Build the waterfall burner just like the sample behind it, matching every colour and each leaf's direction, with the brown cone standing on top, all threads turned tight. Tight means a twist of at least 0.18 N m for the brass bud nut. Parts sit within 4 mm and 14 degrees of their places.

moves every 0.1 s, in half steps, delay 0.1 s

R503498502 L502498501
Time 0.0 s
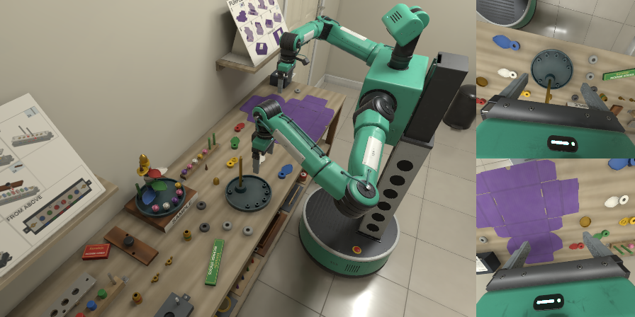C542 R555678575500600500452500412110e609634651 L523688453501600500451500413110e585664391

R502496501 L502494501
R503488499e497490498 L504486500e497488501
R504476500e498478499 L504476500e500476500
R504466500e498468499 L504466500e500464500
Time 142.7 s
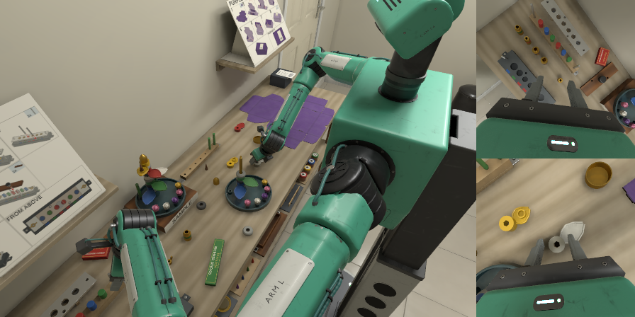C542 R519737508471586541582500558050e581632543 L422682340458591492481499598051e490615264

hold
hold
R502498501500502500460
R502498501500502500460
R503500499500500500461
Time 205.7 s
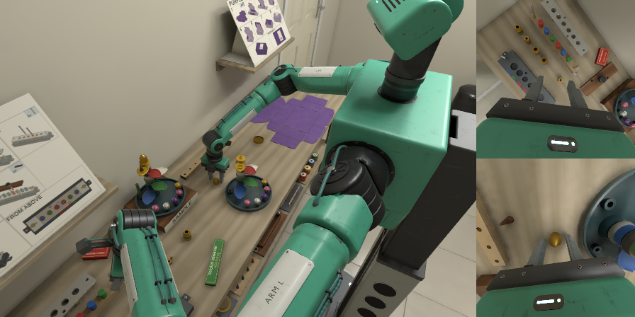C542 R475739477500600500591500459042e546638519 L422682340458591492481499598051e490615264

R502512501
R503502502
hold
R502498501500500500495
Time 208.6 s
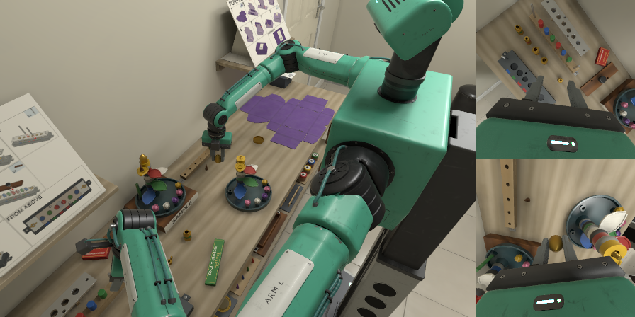C542 R480702474499600500600501491027e550617529 L422682340458591492481499598051e490615264

R571442470501472498500e523460520
R575464467500476500500e522476518
R564480470500482500500
R550490478498488499500
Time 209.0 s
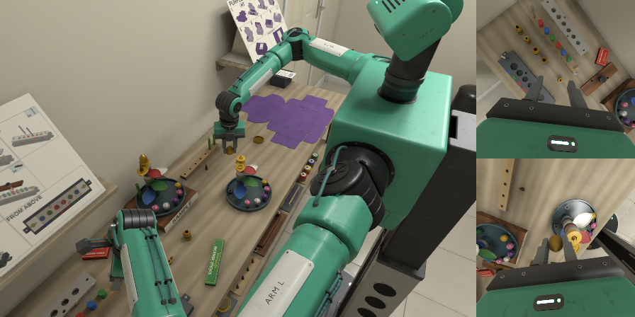C542 R493689468499600500599501512027e556608533 L422682340458591492481499598051e491616264

R535492484498490499500
R525496489
R520496493500496500500
R514496496
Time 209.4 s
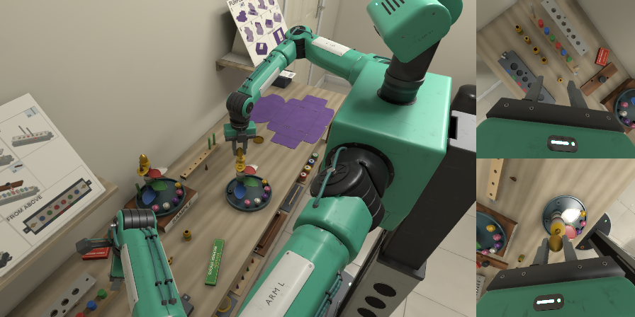C542 R501687464500600500598500519027e558608535 L422682340458591492481499598051e491616264

R508496498500498500500
hold
hold
hold
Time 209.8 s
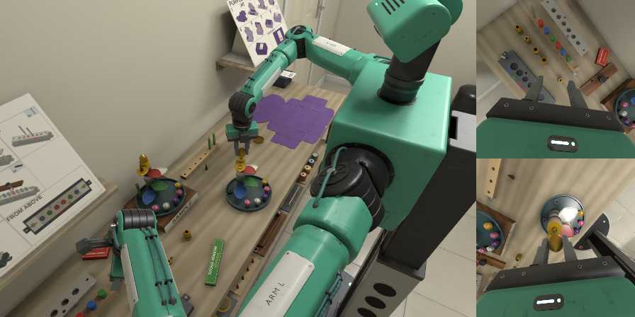C542 R503687464500600500598500521027e558607535 L422682340458591492481499598051e491616264

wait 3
R500508512
R500516521
R499518518
R500518512
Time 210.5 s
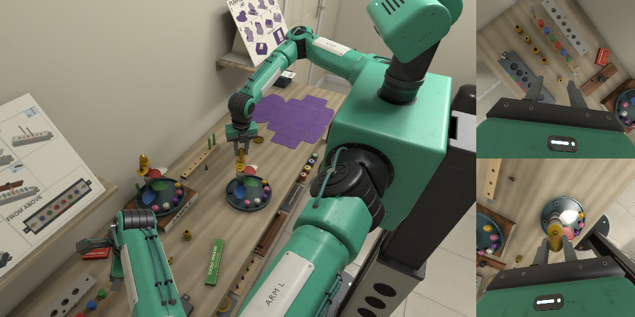C542 R502689466500600500598500521027e559609536 L422682340458591492481499598051e491616264

R501516505
R502512501500496500500
R503506499502474501500
R503502499502446501500
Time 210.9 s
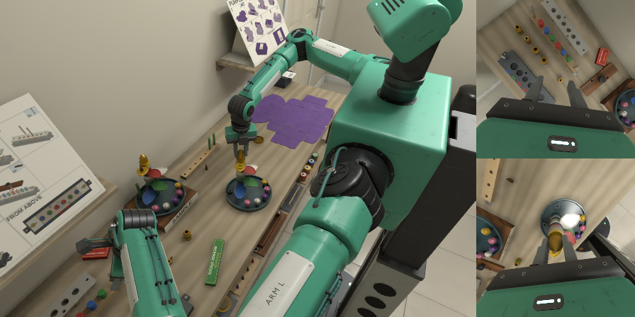C542 R502692467500600500598500522027e560611536 L422682340458591492481499598051e491616264

R502498501499420502500e497490498
R502498501499404502500
R503500499500396500500
R503500499500394500500e491490495
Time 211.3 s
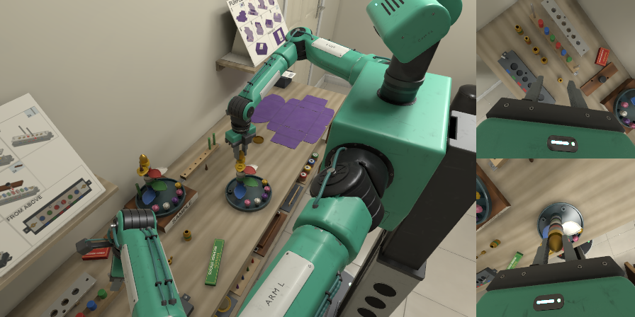C542 R502693467500600500571500570027e559609536 L422682340458591492481499598051e491616264

R503500499499394502500
R503498499499398502500
R503498499500412500500
R502498501500432500500e495488497
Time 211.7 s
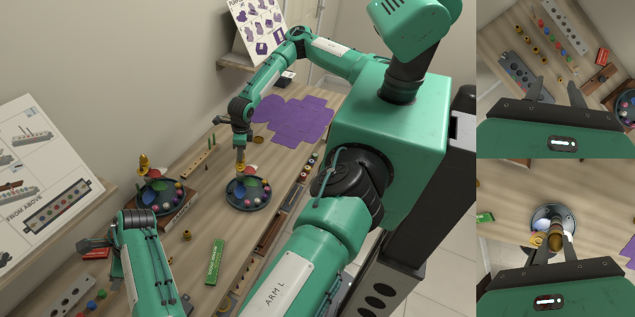C542 R502694467500600500499500600028e558608535 L422682340458591492481499598051e491616264

R503500502499460502500
R503504502
hold
hold
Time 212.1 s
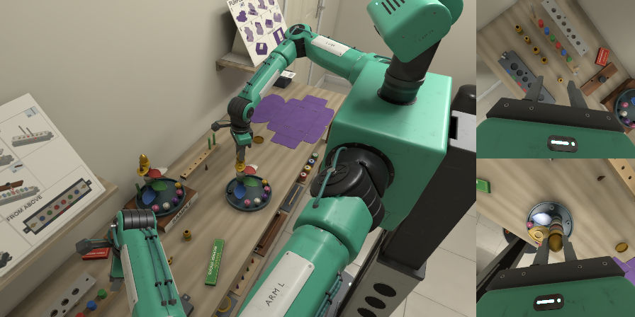C542 R501694466500600499468500595027e558606535 L422682340458591493481499598051e490616264

hold
hold
R503504502500526500500
R503504502501556498500
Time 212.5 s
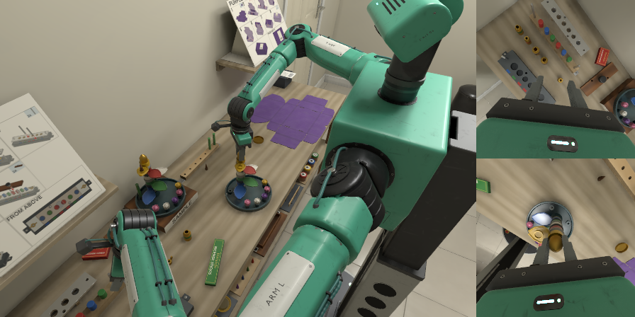C542 R501694466500600499468500595027e558606535 L422682340458591492481499598051e490616264

R505504503501582498500
R505504503500600500500
R505504503500606500500e502510501
R505504503501608498500
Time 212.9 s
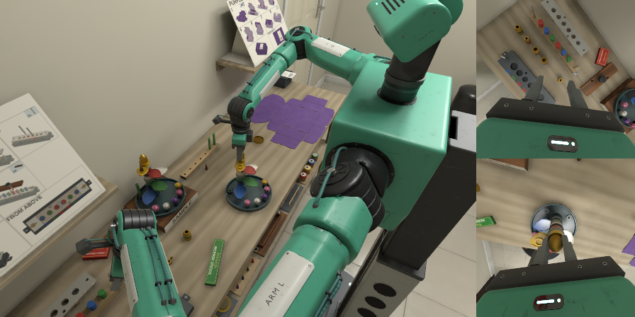C542 R501694467500600500523500597027e559609535 L422682340458591492481499598051e490616264

R505504503501610498500
R506504501498610499500e503512502
R506504501498608499500
R506504501501608498500
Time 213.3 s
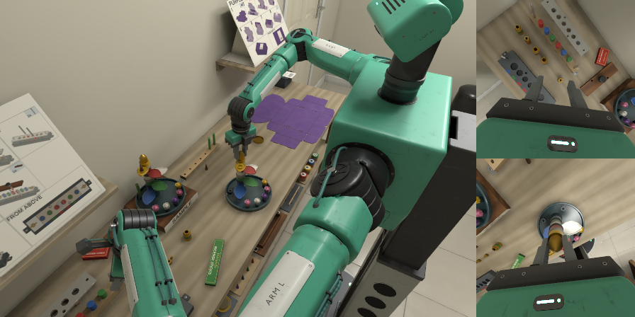C542 R502694467499600500586501551027e559610536 L422682340458591492481499598051e490616264

R504504500501608498500
R504504500499610497500e502516501
R504504500498610499500
R504504500498608499500
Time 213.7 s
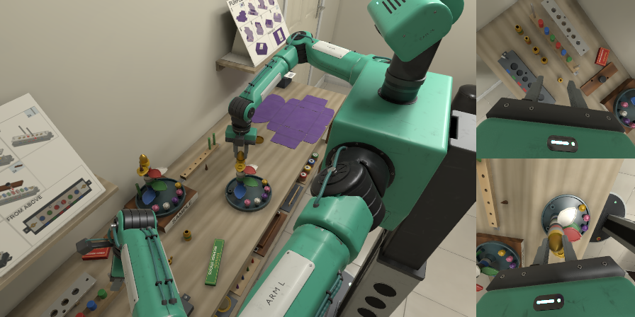C542 R502694467499600500596501473027e560613536 L422682340458591492481499598051e490616264

R504504500499608497500e502514501
R504504500499608497500
R503504499498608499500
R503504499498610499500e503518499
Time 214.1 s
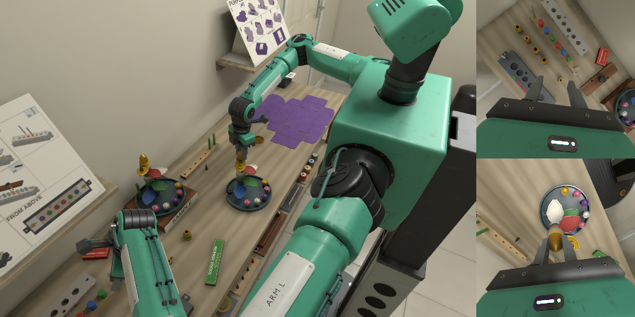C542 R502694467500600501548501412027e561616536 L422682340458591492481499598051e490617264

R503504499498610499500
R502504501498608499500
R502504501498608499500e503518499
R502504501500610500500
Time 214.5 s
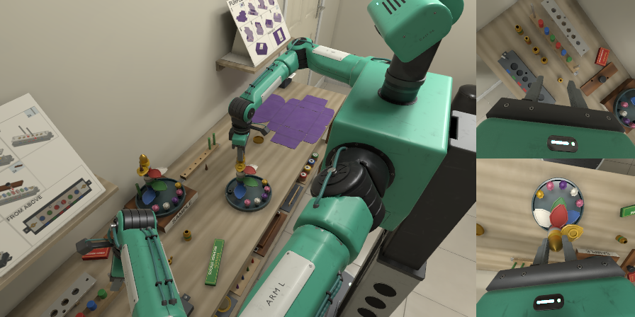C542 R502694466500600500469500405027e562620536 L422682340458591492481499598051e490616264

R502504501500610500500
R501504503500610500500e504518500
R501504503500610500500
R501502503500606500500
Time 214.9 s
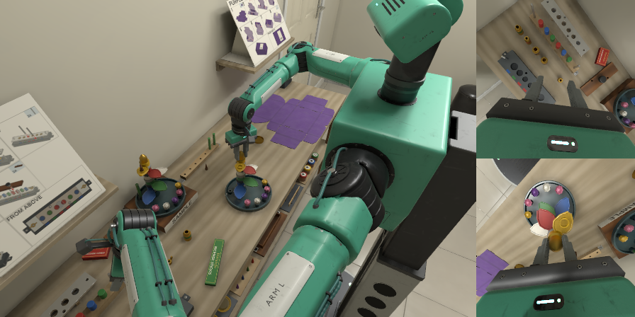C542 R502694466500600500410500456027e562623536 L422682340458591492481499598051e490616264

R502502504500590500500
R502502504500570500500e501510498
R502502504500542500500
hold
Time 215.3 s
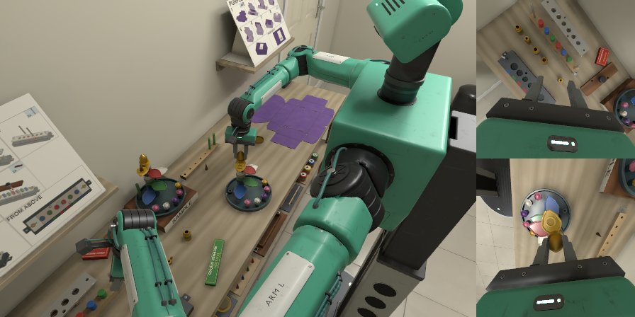C542 R502694466500600500402500521027e563626536 L422682340458591492481499598051e490616264

hold
hold
R505504503500502500511
hold
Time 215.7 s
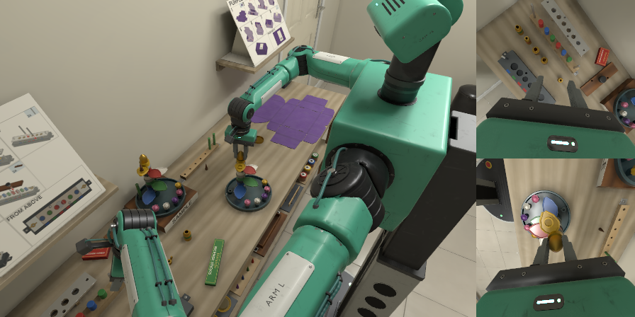C542 R502694466500600500404500527027e563626536 L422682340458591492481499598051e490616264

hold
hold
R503498499500486500500
R503498499500460500500
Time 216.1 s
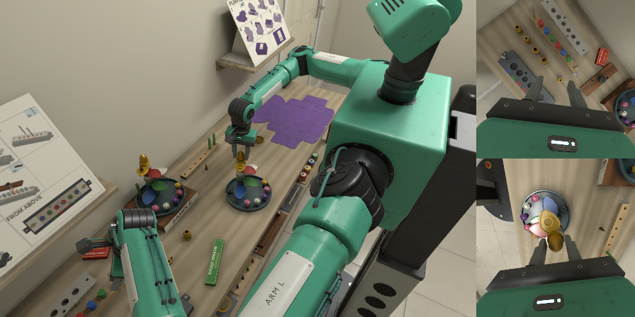C542 R502694467500600500404500528038e563627536 L422682341458591492481499598051e490616264

R503498502500434500500
R503498502500414500500e492484498
R503498502500402500500
R503496499499396502500
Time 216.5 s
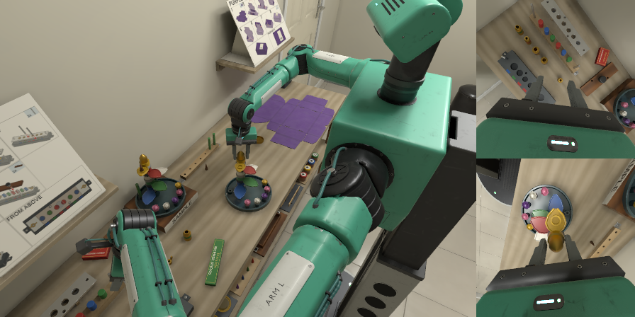C542 R502694467500600500402500482038e563625536 L422682340458591492481499598051e491616264

R504498500499396502500e494482499
R503498502500398500500
R503498502500396500500
R502498504499396502500e497484501
